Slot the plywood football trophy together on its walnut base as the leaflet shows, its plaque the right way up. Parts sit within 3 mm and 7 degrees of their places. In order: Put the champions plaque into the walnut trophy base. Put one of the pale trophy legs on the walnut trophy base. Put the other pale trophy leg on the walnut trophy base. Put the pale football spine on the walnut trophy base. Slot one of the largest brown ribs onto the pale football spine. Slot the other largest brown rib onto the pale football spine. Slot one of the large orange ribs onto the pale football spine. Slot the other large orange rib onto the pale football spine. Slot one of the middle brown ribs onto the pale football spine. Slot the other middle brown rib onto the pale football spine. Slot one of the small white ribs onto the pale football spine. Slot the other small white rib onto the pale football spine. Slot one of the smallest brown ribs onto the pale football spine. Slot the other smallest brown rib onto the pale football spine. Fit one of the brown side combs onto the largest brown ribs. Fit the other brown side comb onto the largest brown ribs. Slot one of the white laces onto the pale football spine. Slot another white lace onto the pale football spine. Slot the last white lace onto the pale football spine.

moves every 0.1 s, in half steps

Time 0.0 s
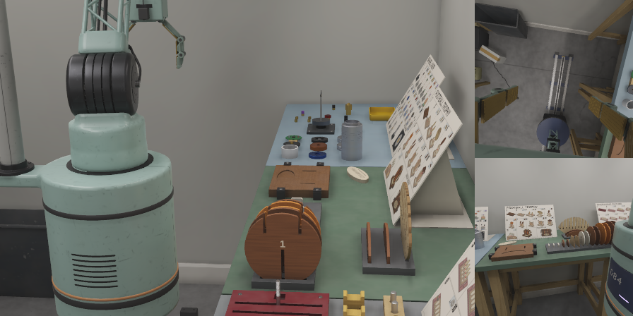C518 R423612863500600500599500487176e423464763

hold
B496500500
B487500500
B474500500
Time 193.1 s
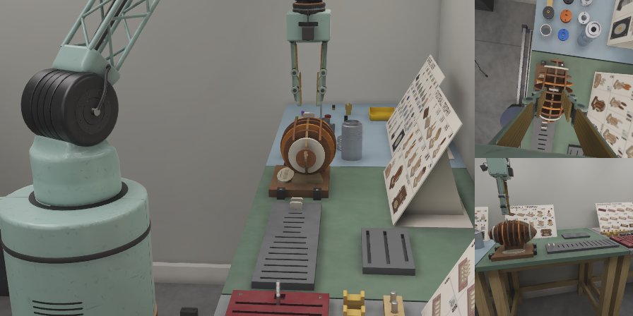C518 R546616763500600501599500486042e486465688

R492466459499500502503
R488498437
R483522421
R479538414498500499500
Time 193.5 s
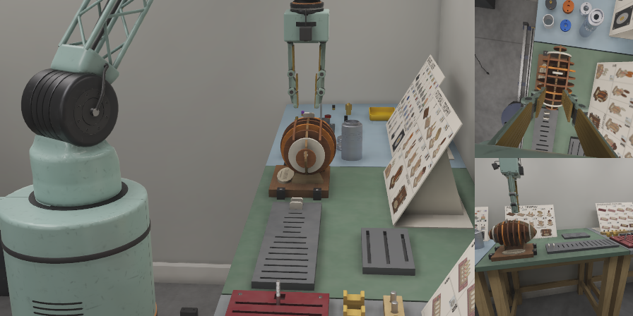C518 R543617749499600502599501486045e484458680

R480544410
R480548408
R481550408
R480548408
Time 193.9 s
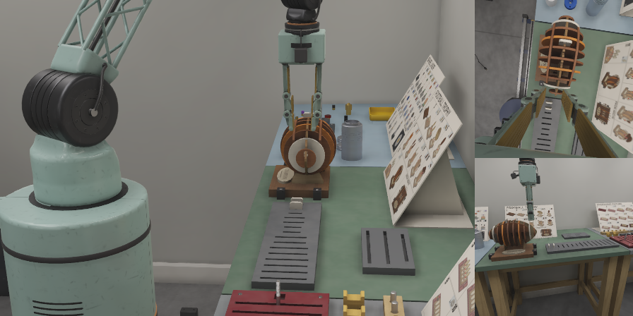C518 R539628728500600502599500486045e485454673

R479546408
R480550410
R480558416
R484570426496500499500
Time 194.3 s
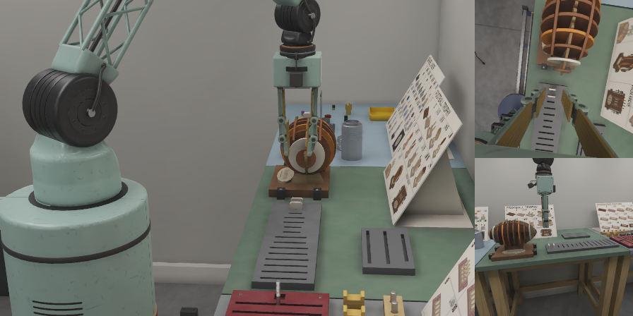C518 R534640709500600502599500486045e489454668

R486580436
R489590454
R494596469
R497588487
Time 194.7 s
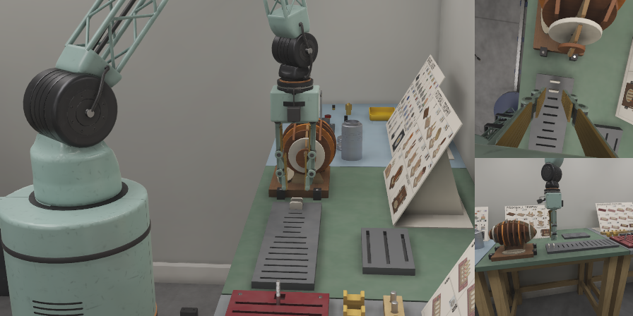C518 R532661700500600501599500487045e500463672

R499574496
R501550498
R500530500
hold
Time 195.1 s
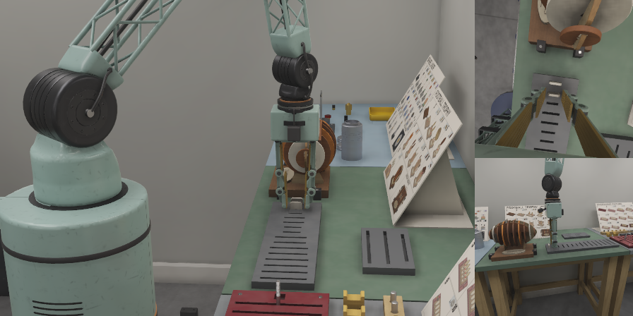C518 R532671700500600500599500487045e507472678

R500502500
hold
hold
hold
R500500500500500500460
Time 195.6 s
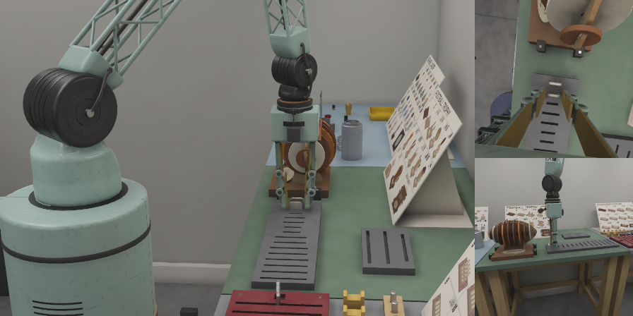C518 R532671700500600500599500487045e507473678

R500500500500500500460
R500500500500500500460
R500500500500500500465
hold
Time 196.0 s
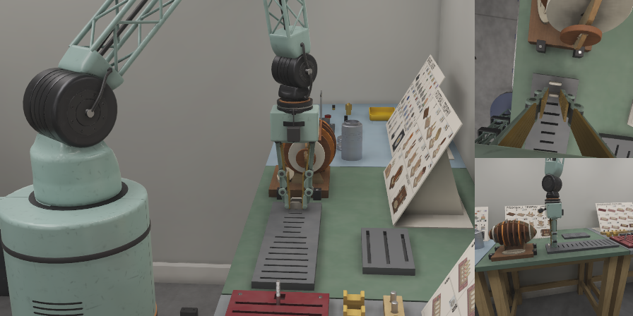C518 R532671700500600500599500487031e507473678

hold
R500494500
R500484500
R499462502
R499438504
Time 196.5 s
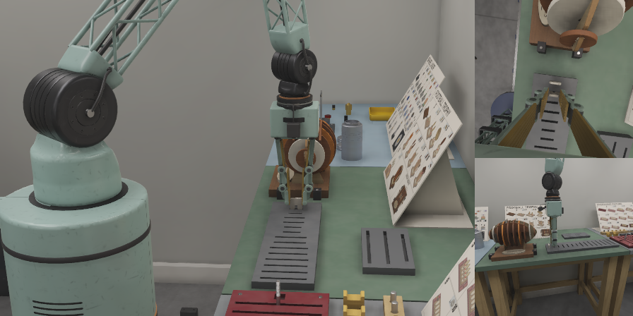C518 R532666700501600500599499487031e505469676

R501418511
R505406520
R507402535
R512404549
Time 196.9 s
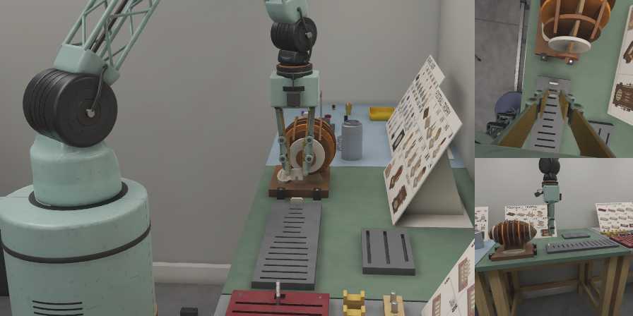C518 R533646704501600501599499487031e493456669

R515412562
R518422575
R520432584499500502500
R522442590
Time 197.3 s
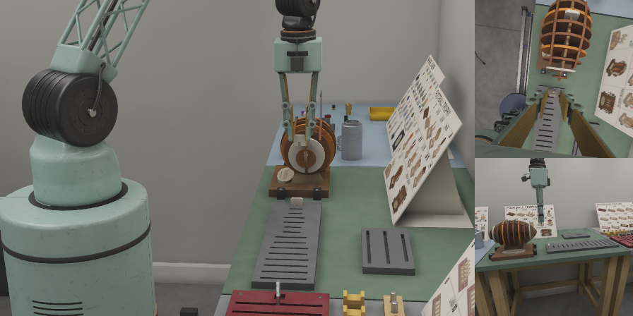C518 R537629720500600499599500486031e484451668

R521446594501500502500
R522448597
R523448595
R521450592
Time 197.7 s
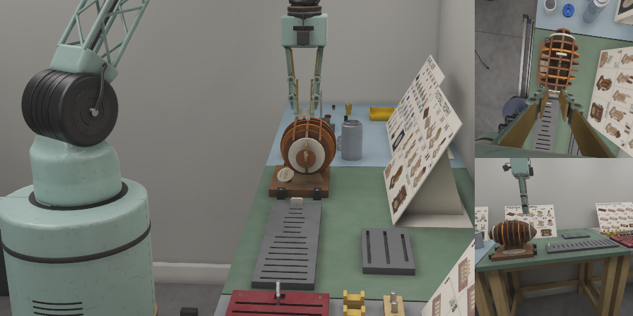C518 R541616740499600498599501486031e483454675

R521458588
R517474577
R513504555
R509534536
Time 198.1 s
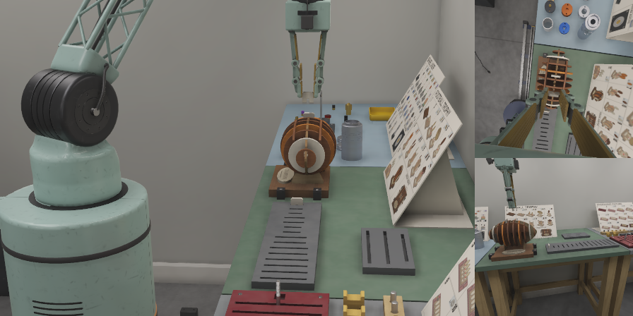C518 R545610756499600498599501486031e484459682

R505546520
R502540509
R499522502
hold
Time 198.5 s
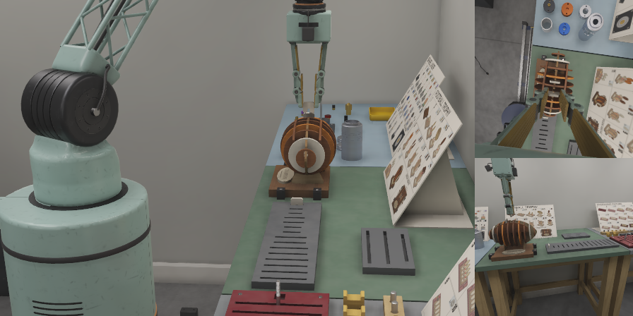C518 R546618758499600500599501486031e486463686

hold
hold
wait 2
R498508499
R496516499
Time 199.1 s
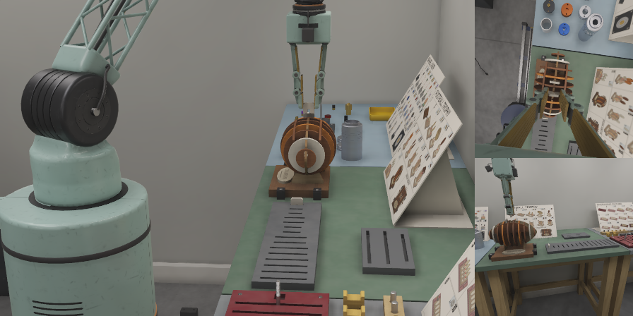C518 R546619758499600500599501486031e486463686

R498522499502500499500
R500520500
R500518500
R500520500
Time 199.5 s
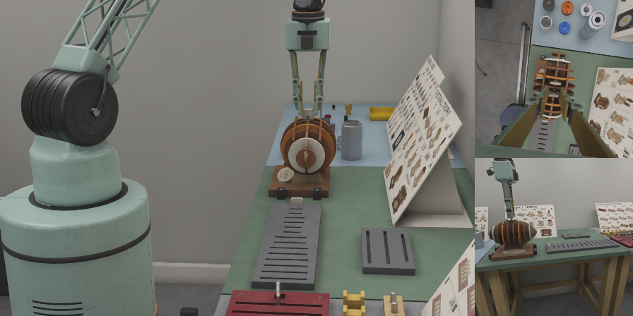C518 R545624758500600501599500486031e487464687

R500518500
R500514500
R500508500
hold
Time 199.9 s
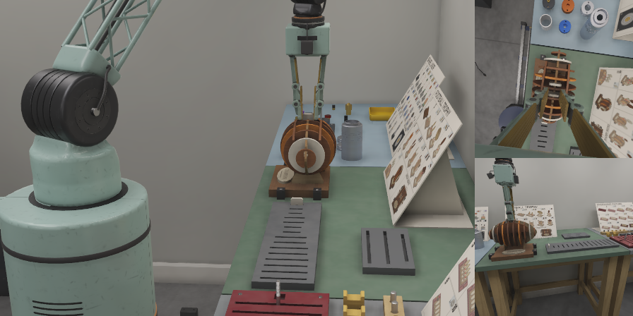C518 R545627758500600501599500486031e488466688

hold
hold
R500500500500500500511
hold
hold
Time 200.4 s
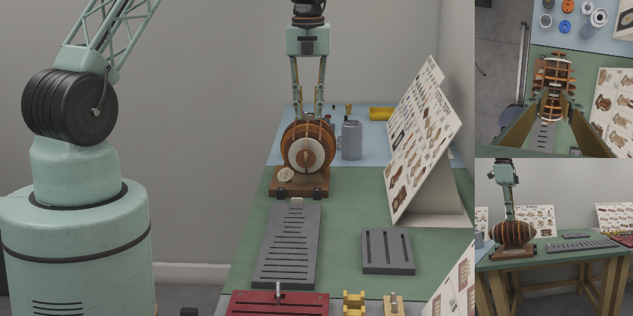C518 R545627758500600501599500486039e488466688

hold
hold
hold
R500496500
R500486500
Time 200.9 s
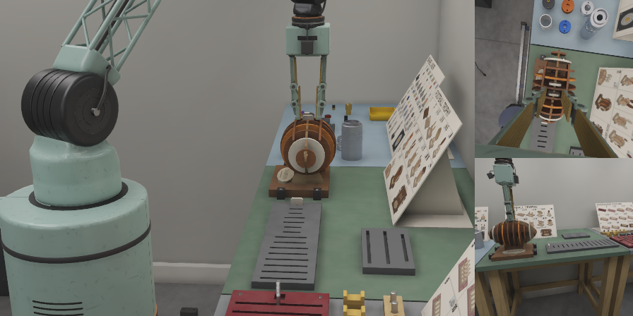C518 R545626758500600501599500486042e488466688

R499468498
R498452491
R495452480
R493472465
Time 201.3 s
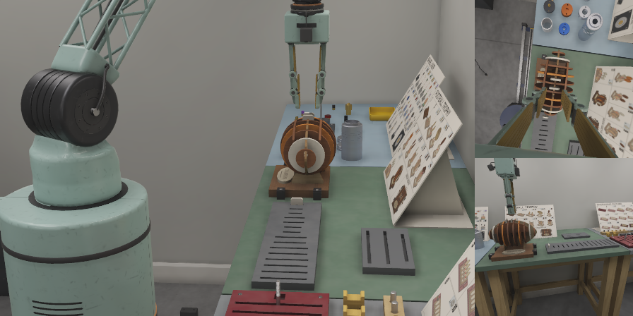C518 R545617755500600501599500486042e485461683

R487498445498500501503
R484520426
R481534414
R478538410
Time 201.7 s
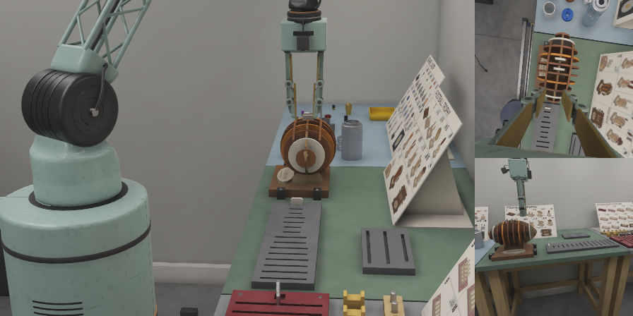C518 R541622739500600501599500486045e484455676

R476542409
R480546410
R482554417
R483566423
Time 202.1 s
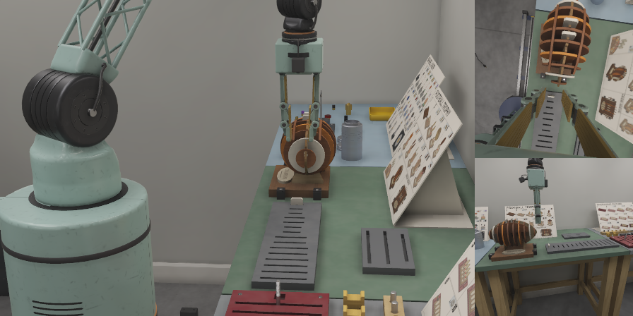C518 R536633719500600502599500486045e486453670

R484576436
R486584449
R491590463496500499500
R494596474
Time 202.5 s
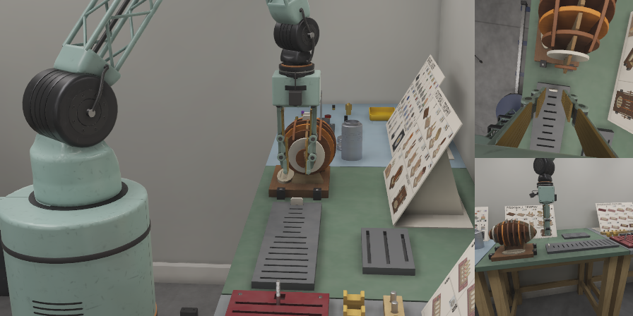C518 R534653709500600500599500486045e495460673

R496592484
R498580493
R499560498
R500540500
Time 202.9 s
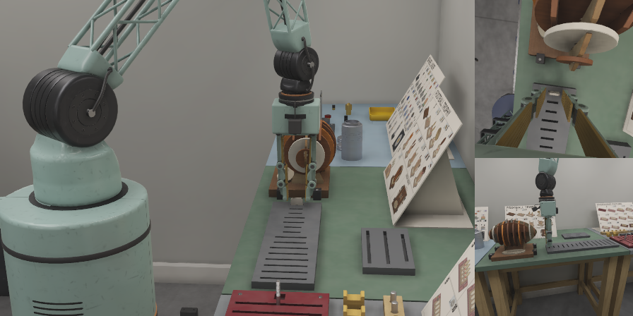C518 R533669708499600499599500486045e504472681

R500520500
hold
hold
hold
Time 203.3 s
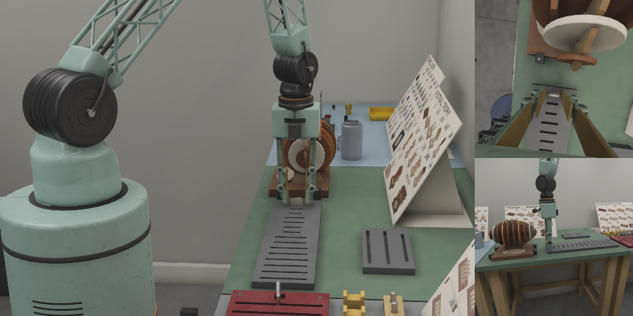C518 R533671708500600500599500486045e505474682

hold
R500500500500500500460
R500500500500500500460
R500500500500500500460
R500500500500500500460
hold
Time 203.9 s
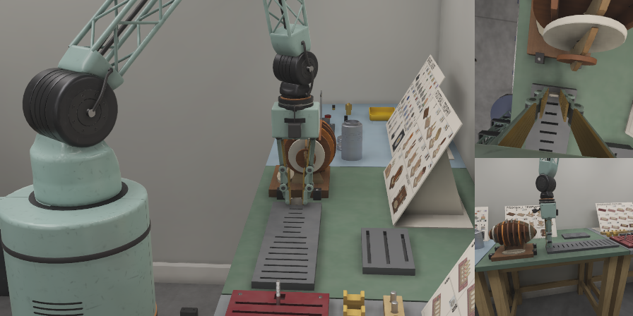C518 R533671708500600500599500486031e505474682

hold
R500498500
R500490500
R500478500
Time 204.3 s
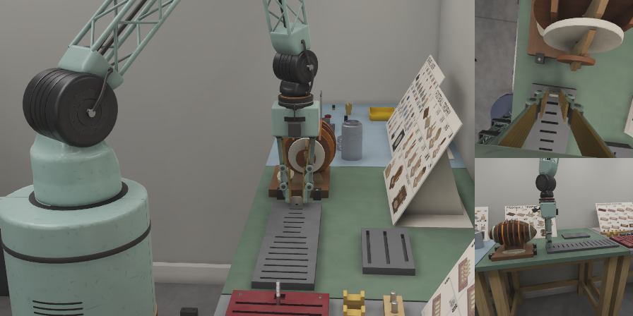C518 R533669708500600500599500486031e505473682

R500454500
R500432500
R500412500
R499402502
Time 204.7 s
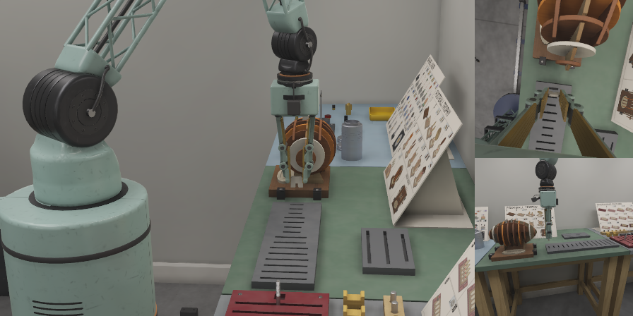C518 R533653708501600500599499486031e497463675

R500398506
R505398514
R509402529
R511408544
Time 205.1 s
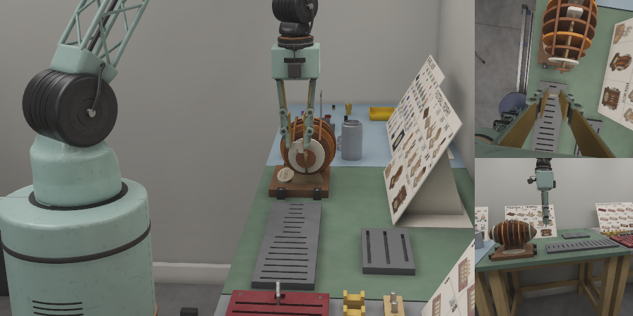C518 R534630712501600500599499486031e485451665

R515418560
R519428571
R522440582
R522450590
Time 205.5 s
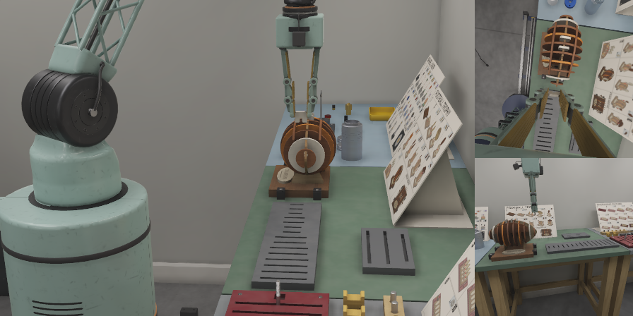C518 R538615728500600499599500486031e480448666

R525460595
R523468595
R522484582
R518502567
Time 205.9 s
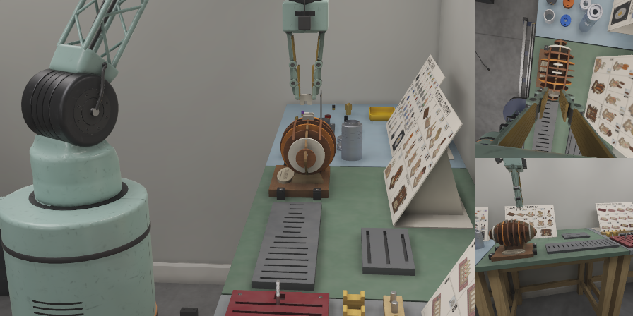C518 R543609746499600498599500486031e481453675

R511528544
R508548527504500499500
R505546512
R501530504
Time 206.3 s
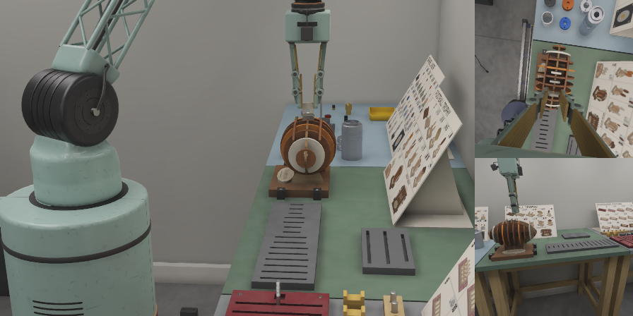C518 R545617751499600499599501487031e485459681

R500514500
hold
hold
hold
R499508502
